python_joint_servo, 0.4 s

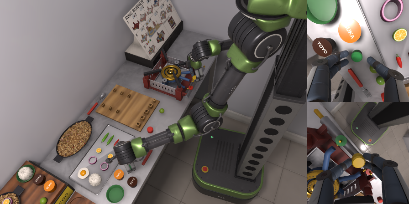R joints -40 -21 119 -33 -94 -100, 301 -93 948, -9 8 -99, -71 69 12, 25, tips 0 -21 145, 12 20 147, -12 21 146. L joints 37 13 74 37 -83 94, 494 462 891, -3 4 -100, 71 -70 -5, 43, tips 0 31 145, 12 -30 147, -12 -30 147. Torso joints 786. Base. Camera 134 847 2011, 26 -54 -80, -95 -31 -9
right.servo_j([-0.699, -0.361, 2.083, -0.581, -1.646, -1.741])
right.gripper.move(0.025)
right.move_thumb(0.000, -0.021, 0.145)
right.move_index(0.012, 0.020, 0.147)
right.move_middle(-0.012, 0.021, 0.146)
left.servo_j([0.653, 0.235, 1.289, 0.650, -1.442, 1.647])
left.gripper.move(0.043)
left.move_thumb(0.000, 0.031, 0.145)
left.move_index(0.012, -0.030, 0.147)
left.move_middle(-0.012, -0.030, 0.147)
torso.move(0.786)
base.move(0.000, 0.000, 0.000)

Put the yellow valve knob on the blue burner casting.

right.servo_j([-0.749, -0.370, 2.140, -0.645, -1.693, -1.726])
right.gripper.move(0.034)
right.move_thumb(0.000, -0.026, 0.145)
right.move_index(0.012, 0.025, 0.147)
right.move_middle(-0.012, 0.025, 0.147)
left.servo_j([0.653, 0.234, 1.290, 0.650, -1.442, 1.647])
left.move_thumb(0.000, 0.031, 0.146)
left.move_index(0.012, -0.029, 0.146)
